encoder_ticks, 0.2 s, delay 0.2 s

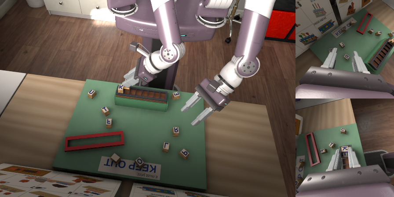R joints -35 14 62 67 144 -68 147, 383 -112 154, 0 -66 -75, -100 0 0, 25. L joints 8 23 30 98 82 35 46, 518 122 181, 39 -53 -75, -80 -60 0, 48. Torso joints 694. Base. Camera 899 -1 765, -59 -3 -81, -13 99 5
1653,2205,2751,2813,3690,1274,3726,25,2136,2311,2393,3158,2976,2452,2576,48,694,0,0,2048

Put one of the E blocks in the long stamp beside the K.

1655,2204,2755,2815,3688,1281,3730,21,2136,2311,2393,3157,2976,2452,2577,48,694,0,0,2048
